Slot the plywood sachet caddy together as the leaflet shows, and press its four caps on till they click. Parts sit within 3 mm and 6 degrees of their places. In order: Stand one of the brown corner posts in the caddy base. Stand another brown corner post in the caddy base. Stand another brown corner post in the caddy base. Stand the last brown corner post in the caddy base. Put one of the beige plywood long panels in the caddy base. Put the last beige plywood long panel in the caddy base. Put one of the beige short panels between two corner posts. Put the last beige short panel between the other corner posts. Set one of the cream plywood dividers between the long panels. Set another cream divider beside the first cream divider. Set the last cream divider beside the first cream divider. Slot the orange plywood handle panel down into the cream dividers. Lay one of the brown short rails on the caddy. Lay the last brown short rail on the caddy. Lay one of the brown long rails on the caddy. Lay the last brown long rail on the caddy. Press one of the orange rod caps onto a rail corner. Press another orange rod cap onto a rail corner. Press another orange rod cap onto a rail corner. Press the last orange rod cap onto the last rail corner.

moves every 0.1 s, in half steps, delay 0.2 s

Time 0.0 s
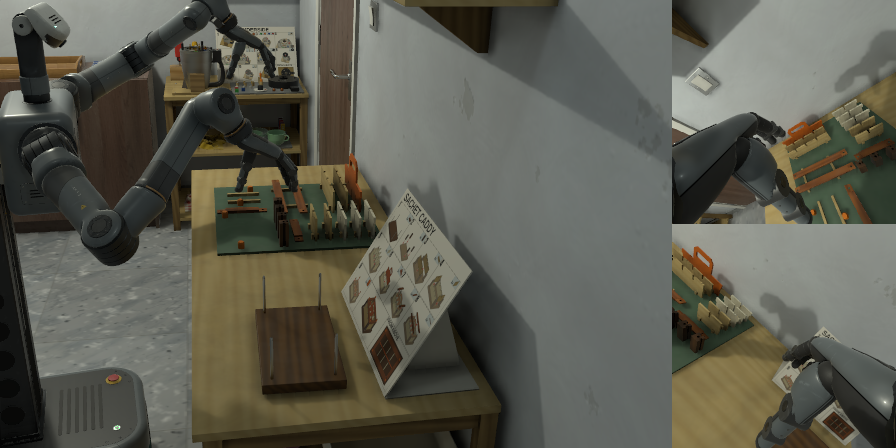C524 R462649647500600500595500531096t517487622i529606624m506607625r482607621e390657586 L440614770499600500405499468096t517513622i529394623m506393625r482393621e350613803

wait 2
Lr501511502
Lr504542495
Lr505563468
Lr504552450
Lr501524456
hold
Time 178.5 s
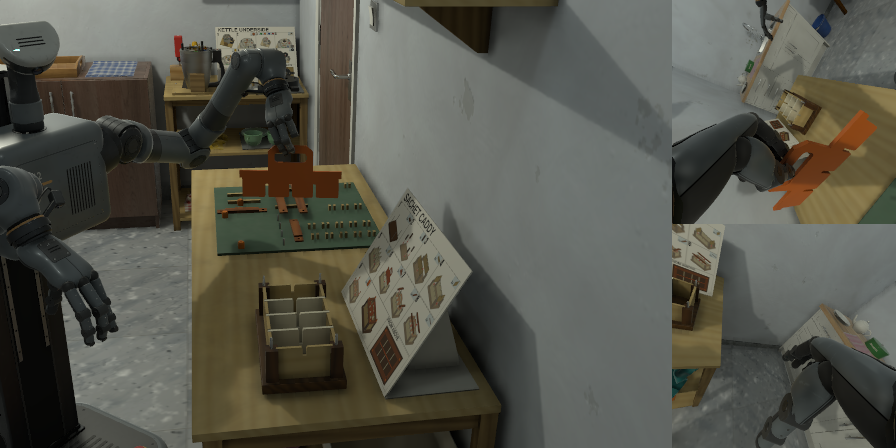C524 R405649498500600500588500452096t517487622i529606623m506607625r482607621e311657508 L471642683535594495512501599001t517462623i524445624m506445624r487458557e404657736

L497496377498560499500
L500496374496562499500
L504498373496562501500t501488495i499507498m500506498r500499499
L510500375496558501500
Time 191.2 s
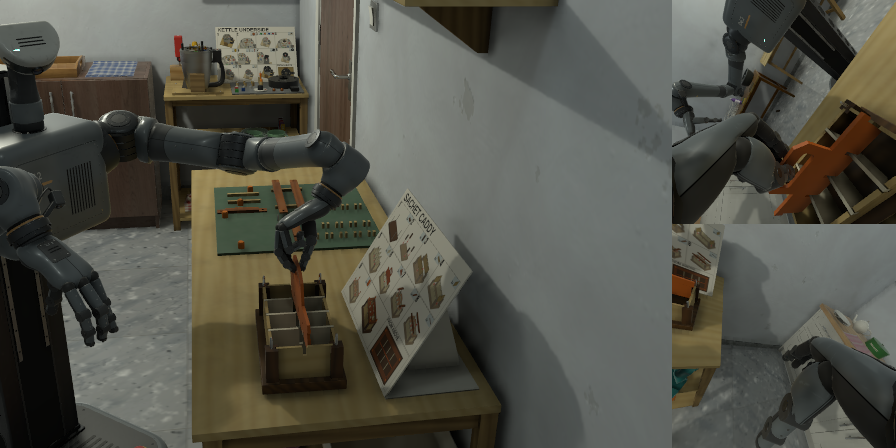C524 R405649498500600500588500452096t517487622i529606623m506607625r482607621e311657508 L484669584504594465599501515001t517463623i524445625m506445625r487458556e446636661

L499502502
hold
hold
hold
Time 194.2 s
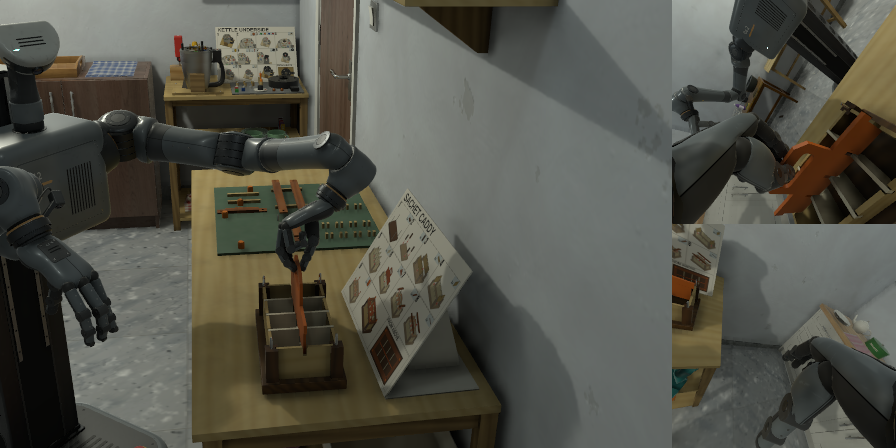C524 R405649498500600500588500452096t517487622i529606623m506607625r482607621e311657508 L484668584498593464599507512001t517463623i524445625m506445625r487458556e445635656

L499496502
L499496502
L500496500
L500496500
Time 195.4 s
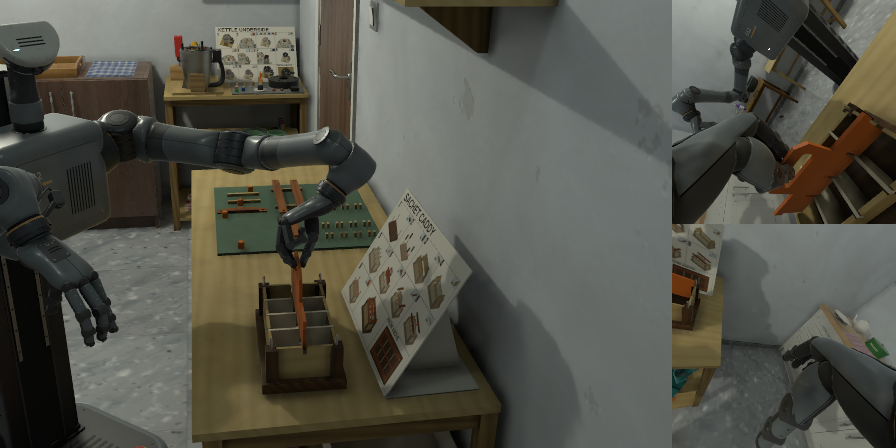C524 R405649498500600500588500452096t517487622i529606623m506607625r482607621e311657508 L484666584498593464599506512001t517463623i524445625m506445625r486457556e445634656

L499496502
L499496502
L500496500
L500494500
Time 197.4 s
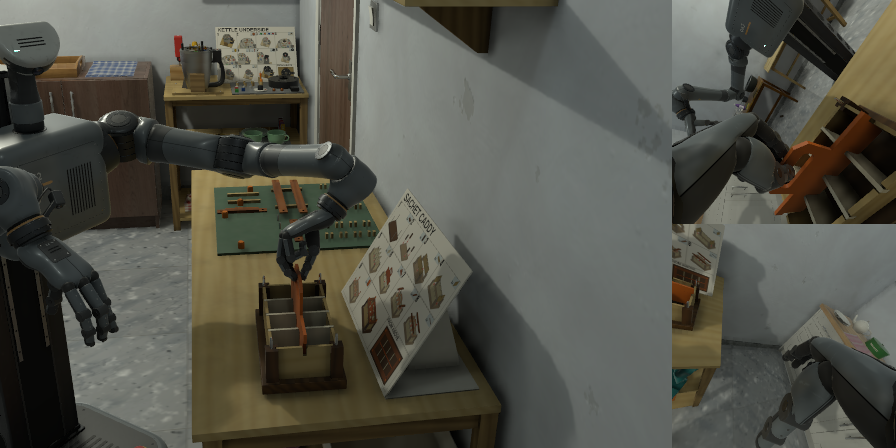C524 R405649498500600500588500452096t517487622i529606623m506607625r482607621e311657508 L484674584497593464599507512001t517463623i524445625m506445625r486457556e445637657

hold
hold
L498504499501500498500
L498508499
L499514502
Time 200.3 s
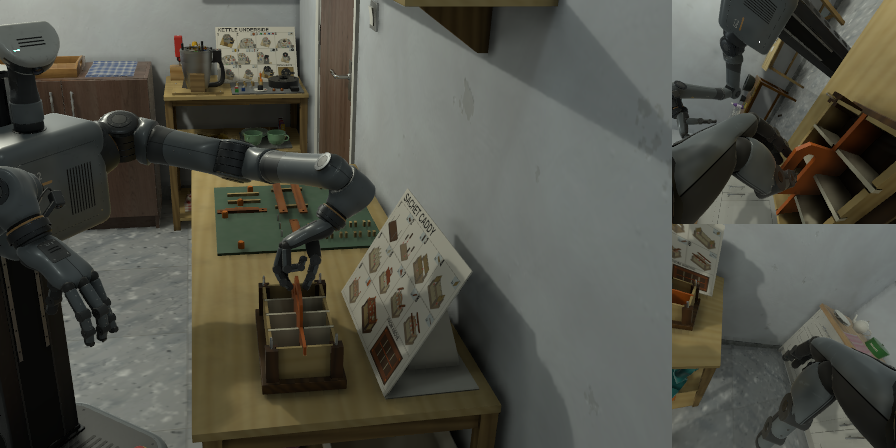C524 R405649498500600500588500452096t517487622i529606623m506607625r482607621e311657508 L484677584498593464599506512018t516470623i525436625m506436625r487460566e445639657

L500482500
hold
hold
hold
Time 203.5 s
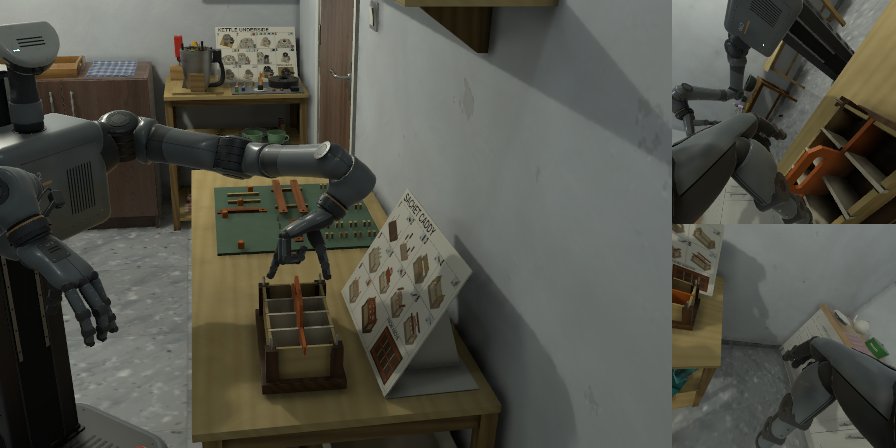C524 R405649498500600500588500452096t517487622i529606623m506607625r482607621e311657508 L484674584498593464599506512068t517513622i529399625m506456575r487460566e445637657

L486482548500496500500t500483497i499509499
L480488561502490501500t500486492i499508499e506512589
L482494555502490501500t500487486i499508494
L487498540502494501500t500489488i499511487
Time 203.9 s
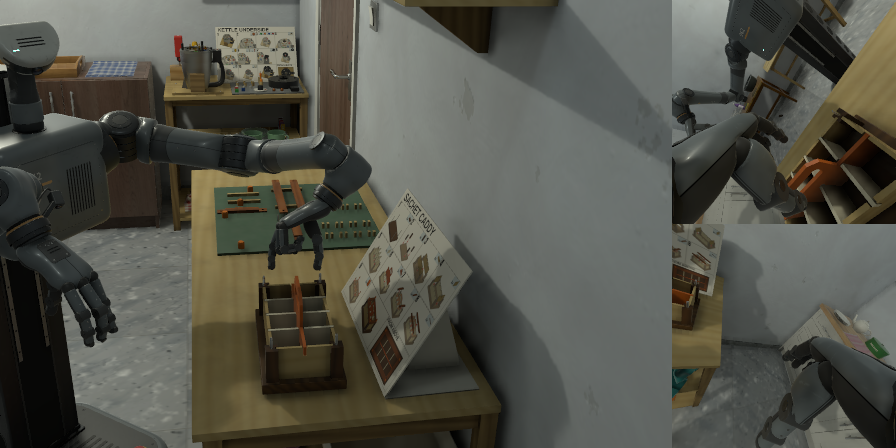C524 R405649498500600500588500452096t517487622i529606623m506607625r482607621e311657508 L481670595501594465599506516042t517492618i528410625m506456575r487460566e446640671

L492500518t500490492i499511485
Lt500497496i500510489
Lt500497499i500505496
Lt500497500i500503499
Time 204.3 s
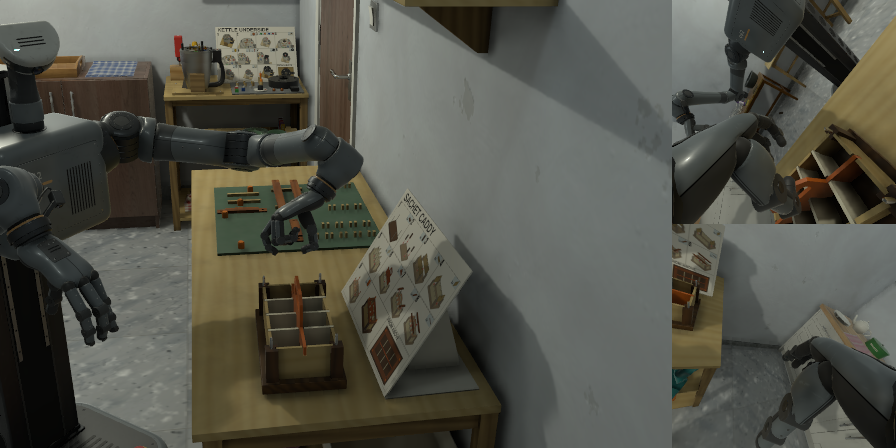C524 R405649498500600500588500452096t517487622i529606623m506607625r482607621e311657508 L480670598501594465598506518025t517482608i527423610m506456575r487460566e446641678

L500500500500498500500t500499500
Lt500497499i500503499m500500499r500500499
L502500501500500500500t500501500i500501500m500499500r500500501
Lt500499499i500503499m500500499r500500499e499508496
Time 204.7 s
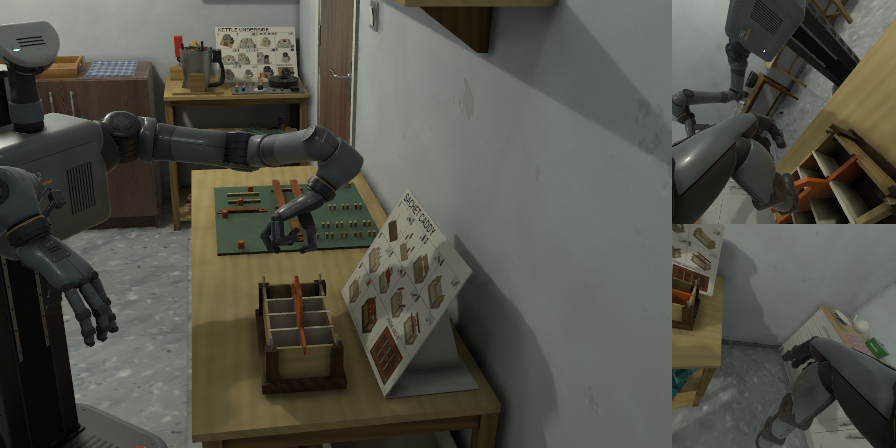C524 R405649498500600500588500452096t517487622i529606623m506607625r482607621e311657508 L480670598501594465598506519022t518480607i526427609m506456575r487460566e446641678

Lt500501500i500501500m500500501r500500501e497524491
Lt500499500i500502500m500501500r500500499e497532484
Li500500501m500500501r500500501e497528484
Lt500498500i500502500m500500499r500500499
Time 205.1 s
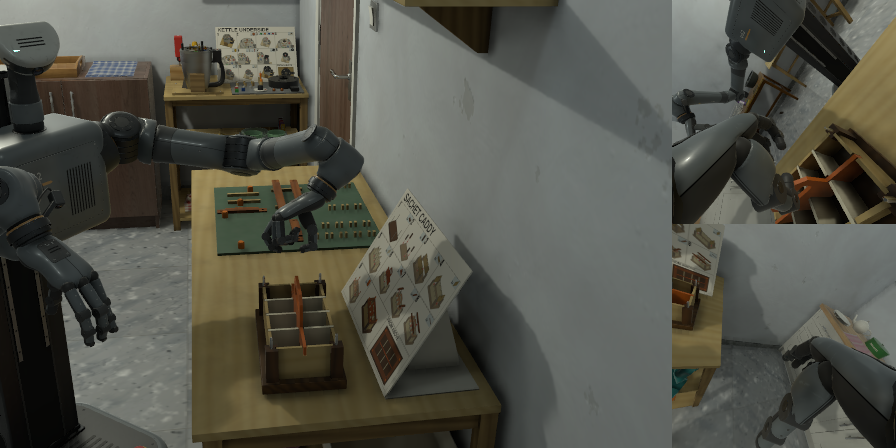C524 R405649498500600500588500452096t517487622i529606623m506607625r482607621e311657508 L480670598501594465598506518020t518479607i526429608m506456575r487460566e445645676

Lt500500501i500499500m500499500r500500501
hold
Lt500501500i500499500m500500501
hold
L496498505
L485496518e499498529
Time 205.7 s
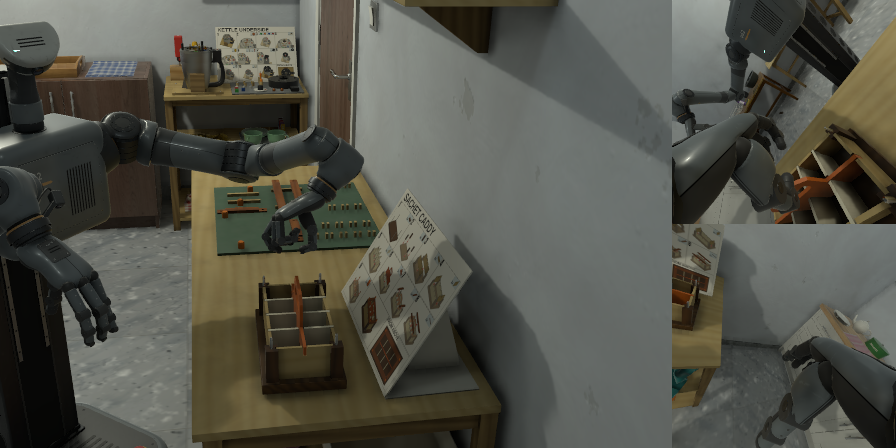C524 R405649498500600500588500452096t517487622i529606623m506607625r482607621e311657508 L480670598501594465598506518020t518479608i526429609m506456575r487460567e445646675

L473496537e496496558
L458500564e486504586
L446506587e473512607
L440510604e460506621
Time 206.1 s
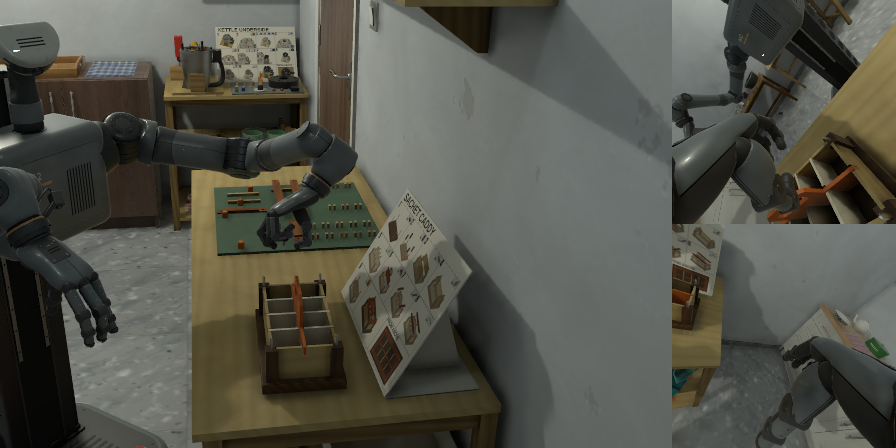C524 R405649497500600500588500452096t517487622i529606623m506607625r482607621e311657508 L474670606501594465598505518020t518479607i526429609m506456575r487460567e444647687

L437512614
L438514618499500502500
L439516619
L447516615e420468600
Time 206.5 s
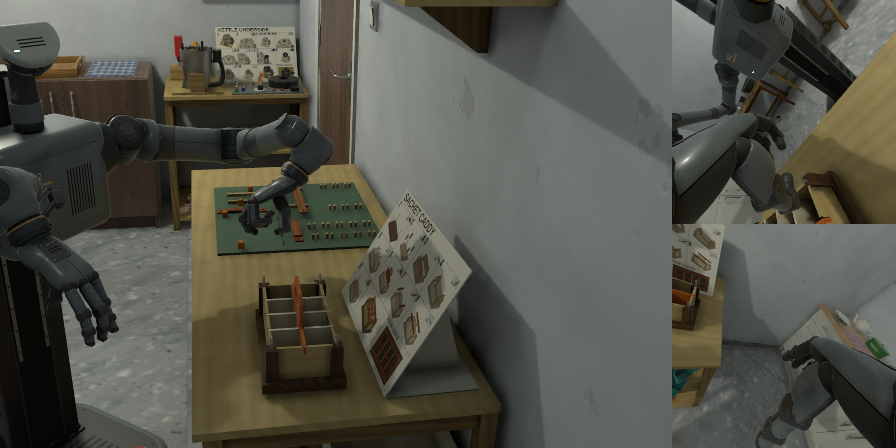C524 R405649498500600500588500452096t517487622i529606623m506607625r482607621e311657508 L461672629502594465598505519020t518479607i526429609m506456575r487460567e433646714

L453516611
L459516598501500503500e421454573
L465512587502498501500e427484556
L468512584502496501500e431518542
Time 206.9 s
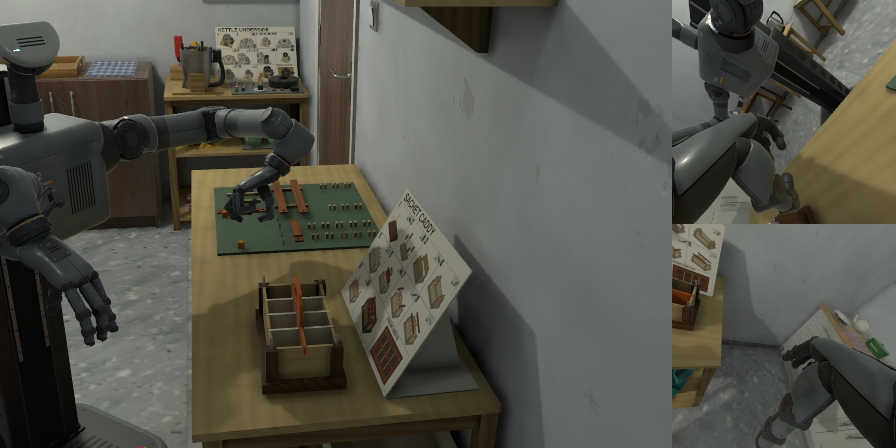C524 R405649498500600500588500452096t517487622i529606623m506607625r482607621e311657508 L450676653502594465598506519020t518479607i526429609m506456575r487460567e415637733

L469516589504484501500e418544543
L466516596508468503500e400556543
L466516603509456503500e387558536
L467516605511448504500e379550527
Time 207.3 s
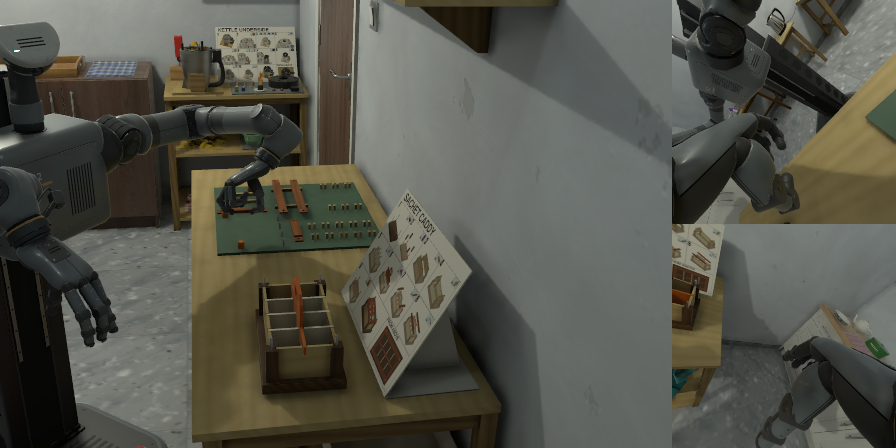C524 R405649498500600500588500452096t517487622i529606623m506607625r482607621e311657508 L443678671505594467595506531020t518479607i526429609m506456575r487460567e397645743

L469518606513442506500e380538517
L472520603512440508500e388528507
L474520599510440508500e397518500
L477518596510442508500
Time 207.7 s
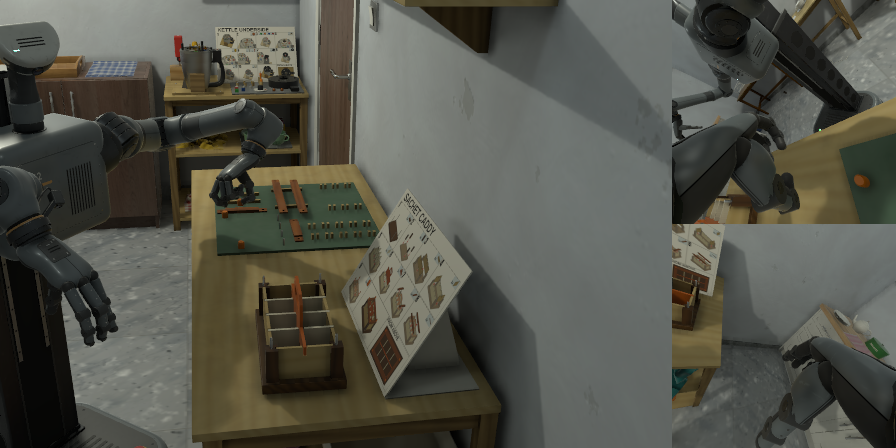C524 R405649498500600500588500452096t517487622i529606623m506607625r482607621e311657508 L437682693513597479574505567020t518479607i526429609m506456575r487460567e371654747

L480518592510442509500e422518487
L483520589509442511500e434520484
L482522591507442511500e440510484
L484522592505442510500e446500486
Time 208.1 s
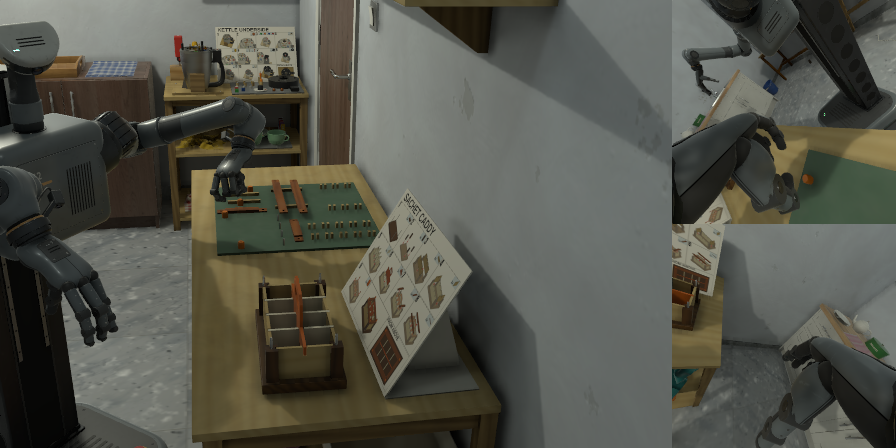C524 R405649498500600500588500452096t517487622i529606623m506607625r482607621e311657508 L432686714513599491538503592020t518479607i526429609m506456575r487460567e354658744

L486524594504442512500
L488526599504444512500
L490532606503444511500
L494540614501444511500e496528488
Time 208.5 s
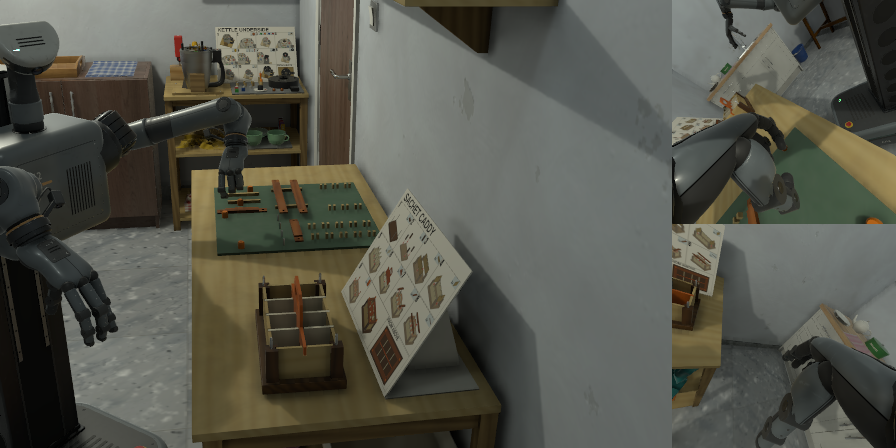C524 R404649498500600500588500452096t517487622i529606623m506607625r482607621e311657508 L429691735507600499495502600020t518479607i526429609m506456575r487460567e344658742

L494548612501454511500e511532491
L499556592500472506500
L501556566501488503500
L502548532
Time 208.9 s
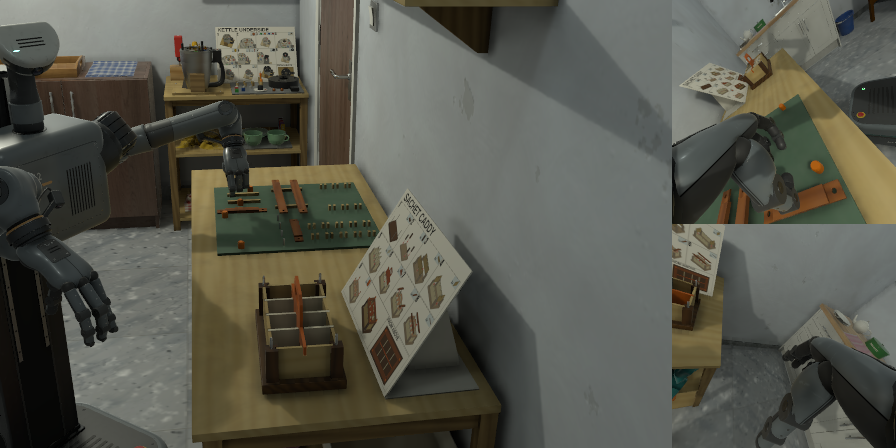C524 R405649498500600500588500452096t517487622i529606623m506607625r482607621e311657508 L427701758500600499463501593020t518479607i526429609m506456575r487460567e345662740

L501534509
L501520498
L501510498
hold
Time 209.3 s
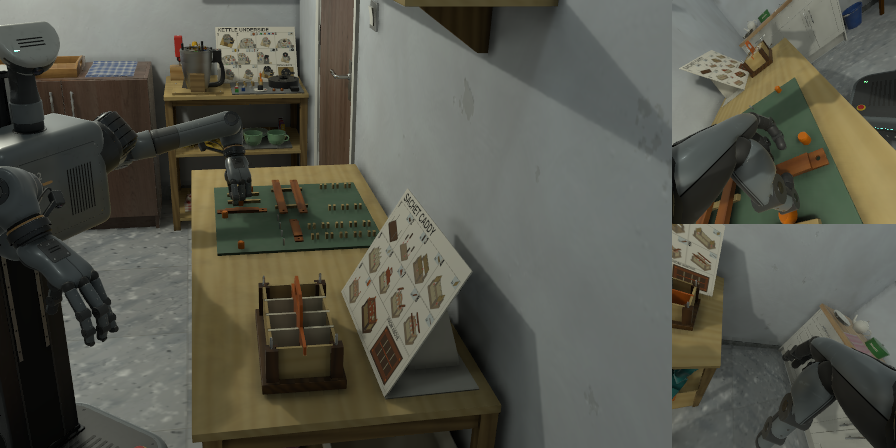C524 R405649498500600500588500452096t517487622i529606623m506607625r482607621e311657508 L427709762500600500461500592020t518479607i526429609m506456575r487460567e347664740

L500502500
hold
hold
L501516496
L502530494
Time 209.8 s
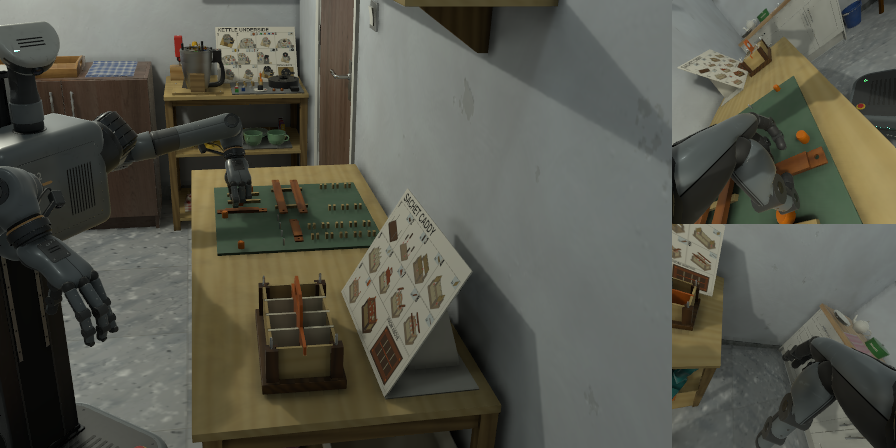C524 R405649498500600500588500452096t517487622i529606623m506607625r482607621e311657508 L427710762500600500462500592020t518479607i526429609m506456575r487460567e347665740

L501530496500502500500
L500524500
L500514500
L500506500
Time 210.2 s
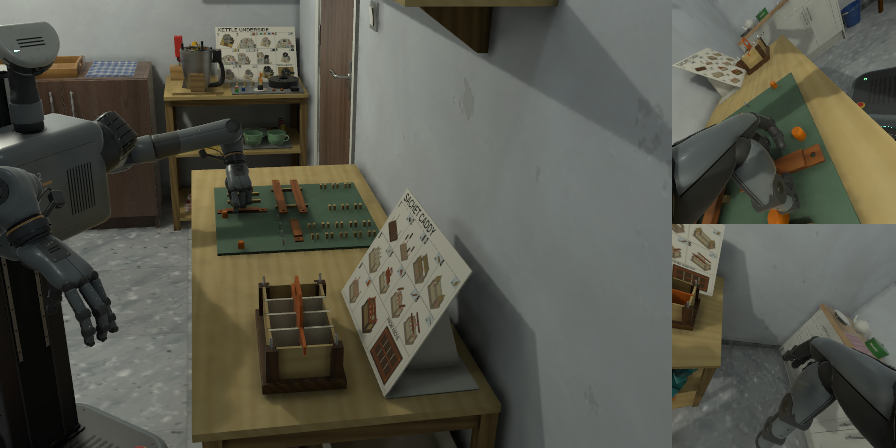C524 R405649498500600500588500452096t517487622i529606623m506607625r482607621e311657508 L427715762500600500462500593020t518479607i526429609m506456575r487460567e348667739

hold
Li500500501
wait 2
Lt500495501i500504501
hold
Li500504500
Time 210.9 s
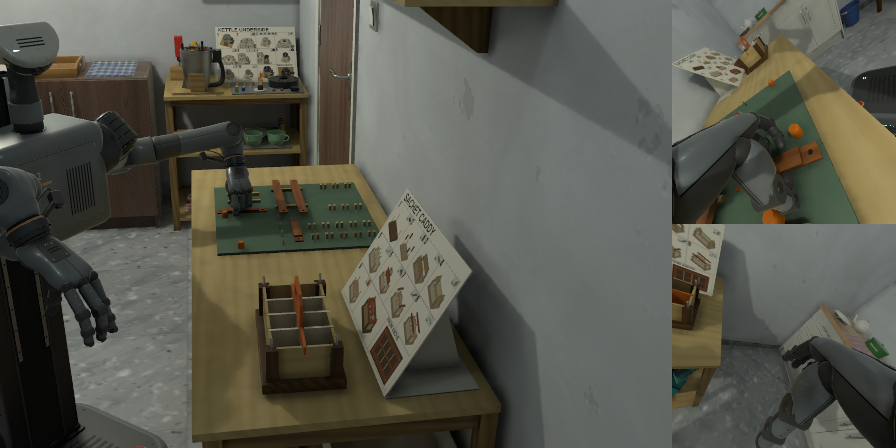C524 R404649498500600500588500452096t517487622i529606623m506607625r482607621e311657508 L427716761500600500462500593020t518479607i526429608m506456575r487460567e348667739

Li500505500
Lt500498500i500505500
Lt500498500i500504500
Lt500497500i500504500
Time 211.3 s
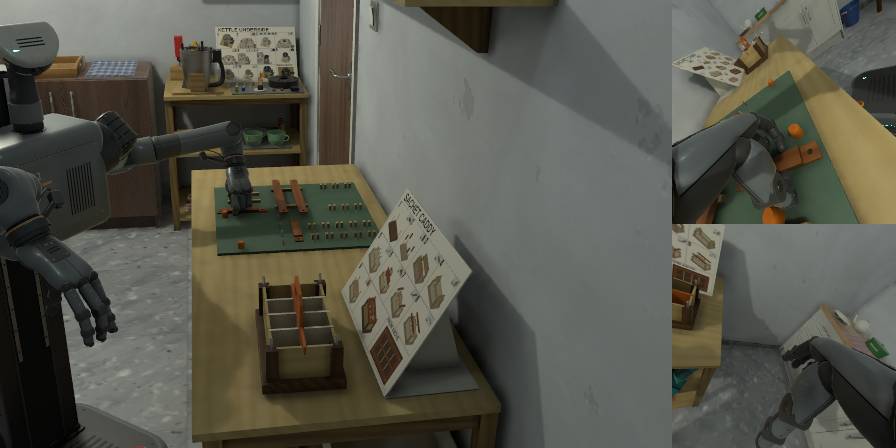C524 R404649498500600500588500452096t517487622i529606623m506607625r482607621e311657508 L427716762500600500462500593013t518475607i526435609m506456575r487460567e348667739

Lt500501500i500501500
Lt500498499i500503499m500500498r500500498
Lt501495498i500505497m500500497r500500497
L500496500t501493498i500506497
L500484500t500493499i499507498m500500497r500500497
